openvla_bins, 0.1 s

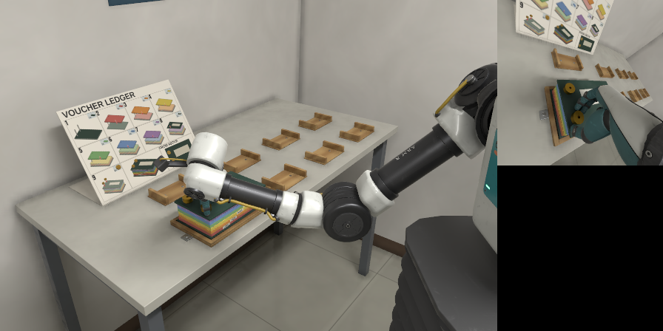R -107 102 1042, 3 89 45, -11 -45 89, 30, tips 14 24 125, 24 69 125, 6 69 125, -10 39 62, -21 39 56. Base. Camera 651, -2 -89 -45

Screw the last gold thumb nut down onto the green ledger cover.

128 128 128 128 128 128 69 129 131 128 128 126 128 128 126 128 128 129 131 128 129 130 128 128 128
